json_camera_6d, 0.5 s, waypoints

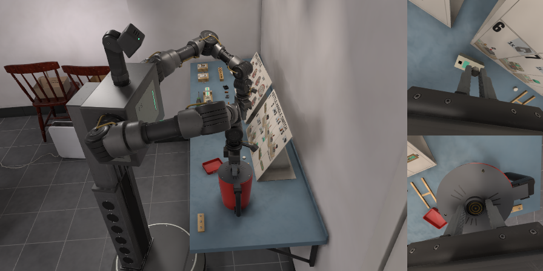R 135 144 1484, 8 79 60, -8 61 -79, 41. L 219 -103 1917, 8 79 61, 41 53 -74, 16. Base. Camera 1219, -7 -79 -61
{"right": {"position": [0.135, 0.144, 1.484], "rotation": [0.994, -0.015, -0.109, -0.077, 0.609, -0.790], "gripper": 0.041}, "left": {"position": [0.219, -0.103, 1.917], "rotation": [0.909, -0.306, 0.284, 0.410, 0.529, -0.743], "gripper": 0.016}, "base": [0.000, 0.000, 0.000]}

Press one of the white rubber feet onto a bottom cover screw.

{"right": {"position": [0.133, 0.138, 1.480], "rotation": [0.993, -0.010, -0.114, -0.084, 0.608, -0.789], "gripper": 0.056}, "left": {"position": [0.219, -0.104, 1.917], "rotation": [0.909, -0.306, 0.284, 0.410, 0.529, -0.743], "gripper": 0.009}, "base": [0.000, 0.000, 0.000]}
